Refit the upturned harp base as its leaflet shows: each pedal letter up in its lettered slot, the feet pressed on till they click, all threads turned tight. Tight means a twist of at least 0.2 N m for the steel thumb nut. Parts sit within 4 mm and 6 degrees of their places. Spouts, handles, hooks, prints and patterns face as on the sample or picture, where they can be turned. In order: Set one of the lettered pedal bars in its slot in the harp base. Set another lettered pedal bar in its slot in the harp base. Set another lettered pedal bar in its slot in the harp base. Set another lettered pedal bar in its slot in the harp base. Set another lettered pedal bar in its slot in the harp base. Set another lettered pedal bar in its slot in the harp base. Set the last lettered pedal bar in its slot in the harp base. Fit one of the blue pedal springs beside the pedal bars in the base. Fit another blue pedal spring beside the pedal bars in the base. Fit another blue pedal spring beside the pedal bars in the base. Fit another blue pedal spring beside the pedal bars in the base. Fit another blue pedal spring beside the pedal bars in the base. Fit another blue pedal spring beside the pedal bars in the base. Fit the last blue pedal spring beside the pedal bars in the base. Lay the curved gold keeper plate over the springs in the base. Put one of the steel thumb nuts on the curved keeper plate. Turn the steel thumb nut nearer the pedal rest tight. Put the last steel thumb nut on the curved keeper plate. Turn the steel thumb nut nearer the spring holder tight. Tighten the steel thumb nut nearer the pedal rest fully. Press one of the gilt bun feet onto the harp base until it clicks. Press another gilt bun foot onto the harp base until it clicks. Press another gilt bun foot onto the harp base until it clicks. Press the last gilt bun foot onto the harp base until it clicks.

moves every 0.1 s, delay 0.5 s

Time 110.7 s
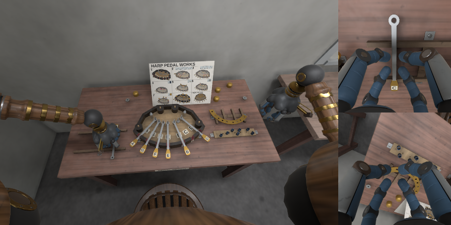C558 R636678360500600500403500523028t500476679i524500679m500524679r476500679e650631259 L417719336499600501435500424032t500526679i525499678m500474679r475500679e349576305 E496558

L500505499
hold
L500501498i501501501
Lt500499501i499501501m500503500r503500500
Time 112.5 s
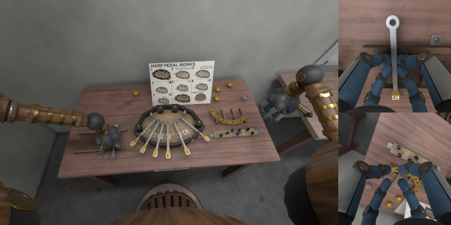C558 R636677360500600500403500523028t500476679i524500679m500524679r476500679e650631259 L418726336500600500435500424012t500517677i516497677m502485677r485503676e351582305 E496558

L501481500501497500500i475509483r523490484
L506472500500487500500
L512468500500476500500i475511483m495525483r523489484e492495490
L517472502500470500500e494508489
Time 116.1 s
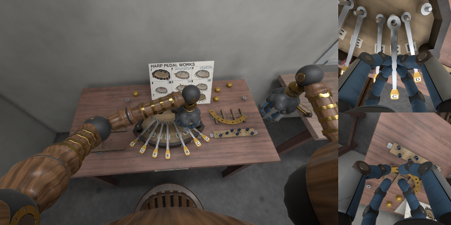C558 R635678360500600500403500523028t500476679i524500679m500524679r476500679e649631259 L526703354502600496525504597012t500516677i516498677m502485677r485502676e428642319 E496558

L499501498498499500500t502482488m487525482
L499502498498498499500t502482488
L499503499t502482488
L499503499t502482488
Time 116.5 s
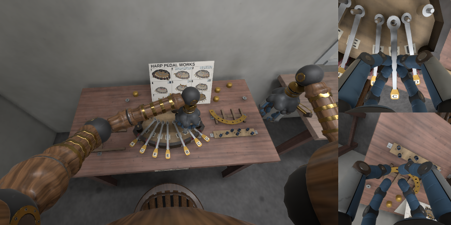C558 R635678360500600500403500523028t500476679i524500679m500524679r476500679e649631259 L527705354503600497523502597012t500516676i516498677m502484677r485502676e428643318 E496558

L499504499t502482488
L499505499t502482488
L499508499t502482488m486525482
L499511499t502482488
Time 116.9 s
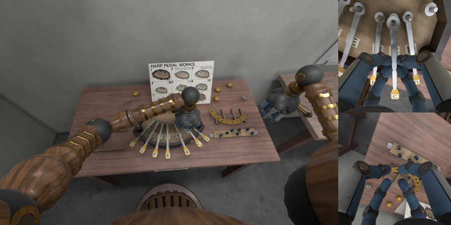C558 R635678360500600500403500523028t500476679i524500679m500524679r476500679e649631259 L527706354503600495522505598012t500516676i516498677m502484677r485502676e428644317 E496558

L499513499t502482488
L499513499t502482488
L499512498t502482488
L499509498t502482488
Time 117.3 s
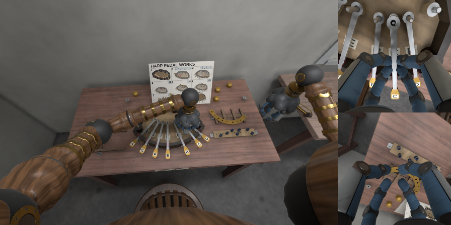C558 R635678360500600500403500523028t500476679i524500679m500524679r476500679e649631259 L527709354503600495522504598012t500516676i516498677m502484677r485502676e428645317 E496558

L499505499t502482488m486525482
Lt502482488
Lt502482488m485525482
Lt502482488
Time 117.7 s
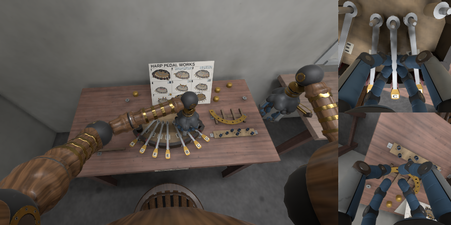C558 R635678360500600500403500523028t500476679i524500679m500524679r476500679e649631259 L527715354503600495522505598012t500516676i516498677m502484677r485502676e429646316 E496558

Lt502487492i482513488m490519488r517487489
Lt500496498i494504497m497506497r505496497
Lt500501500i501500500m500499500r499500500
Lt500501500i501500500m500499500r499500500
Lt500502500i502501500m499498500r498499500
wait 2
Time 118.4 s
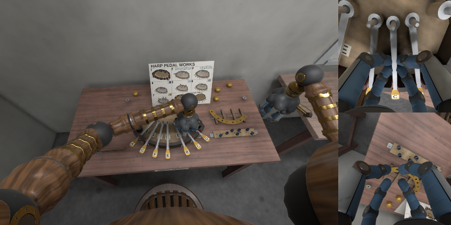C558 R635678360500600500403500523028t500476679i524500679m500524679r476500679e649631259 L527717354503600495522504598014t500517677i516497677m502484677r485503677e429646315 E496558

Lr499499500
R498500499 L499498499t500500499m499499499
R493503498500501500500e505494501 L499490499i500502499r499498499
R486508496e509489500 L495481499t500500499m498500499
R477513494500503500500e509487499 L481475499m499500500r500499500
R469519493500506500500e509487501 L465474499t500501501i503501501m499498501r497500501
R463523493500508500500e503496502 L454478499500500500500t500502502i504501502m500497502r496499502e460490501
R460524493500509501500e500500505 L448483499500500501500t500503502i504501502m499496502r496499502e456488499
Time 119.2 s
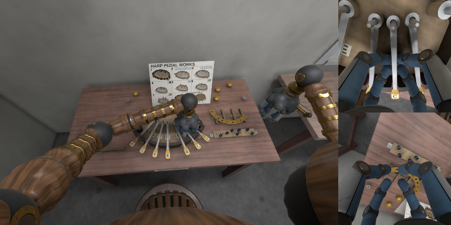C558 R634678360500600500403500523028t500476679i524500679m500524679r476500679e649631259 L527717354503600495522505598020t500520677i519497677m502481677r482503677e429646315 E496558

R460525493500509501500e497504506 L445487501i503501502r497499502e457492492
R461526492500509501500e490514505 L446490500500500501500t500502501e455486493
R461526491500508500500 L446491499e453480495
R461526492500506500500 L445491499
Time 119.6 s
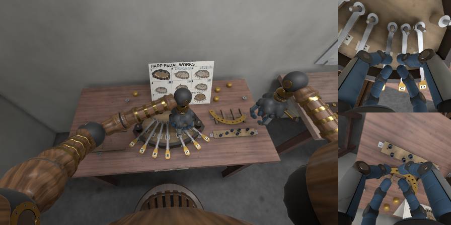C558 R624686358501600500405501530028t500476679i524500679m500524679r476500679e652626258 L517706354504600495522504598021t500520677i520499677m501480677r481501677e421646314 E496558

R461526492501506500500 L445491499r499500500
R461526493501507500500 L445491499500500501500
R464525493500508500500 L445491500
R470524494500508500500 L445491500e465489477
